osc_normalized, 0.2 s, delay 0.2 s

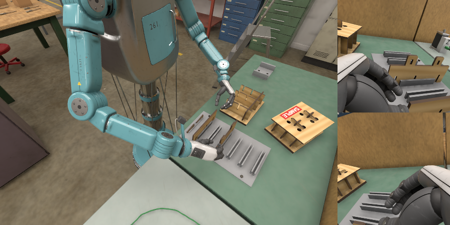R 486 -219 1031, 14 81 -57, 99 -17 0, 17, tips 15 31 124, 21 62 125, 4 63 125. L 420 61 965, -14 -81 -57, -99 17 0, 17, tips 15 -31 124, 21 -63 126, 4 -63 125. Base. Camera 520 -585 1587, -36 56 -74, 85 52 -2

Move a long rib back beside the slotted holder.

[-0.002, 0.002, -0.124, 0.000, 0.000, 0.000, 0.65, 0.000, 0.000, 0.000, 0.000, 0.000, 0.000, 0.000, 0.000, 0.000, 0.000, 0.000, 0.000, 0.000, 0.000, 0.000, 0.65, 0.000, 0.000, 0.000, 0.000, 0.000, 0.000, 0.000, 0.000, 0.000, 0.000, 0.000, 0.000]
